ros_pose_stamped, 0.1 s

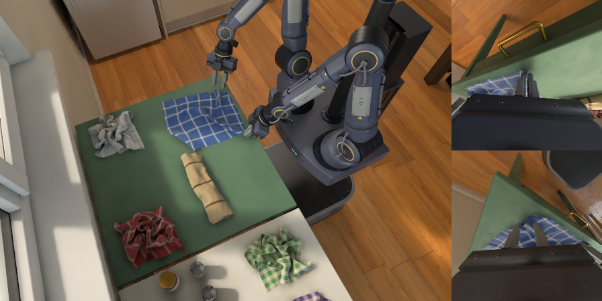R 325 -310 847, 29 23 -93, -62 79 0, 30. L 323 -63 822, 39 -27 -88, 57 82 0, 3. Base. Camera 651 490 1867, -19 -44 -88, -90 44 -3
right_pose: {position: {x: 0.3250, y: -0.3103, z: 0.8469}, orientation: {x: -0.321, y: 0.928, z: 0.061, w: 0.177}}
right_gripper: {position: 0.0303}
left_pose: {position: {x: 0.3231, y: -0.0626, z: 0.8221}, orientation: {x: 0.289, y: 0.926, z: -0.073, w: 0.233}}
left_gripper: {position: 0.0027}
base: {forward: 0.0000, left: 0.0000, turn_left: 0.000}

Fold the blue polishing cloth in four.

right_pose: {position: {x: 0.3223, y: -0.3077, z: 0.8473}, orientation: {x: -0.340, y: 0.927, z: 0.051, w: 0.152}}
right_gripper: {position: 0.0223}
left_pose: {position: {x: 0.3234, y: -0.0623, z: 0.8220}, orientation: {x: 0.289, y: 0.926, z: -0.073, w: 0.232}}
left_gripper: {position: 0.0046}
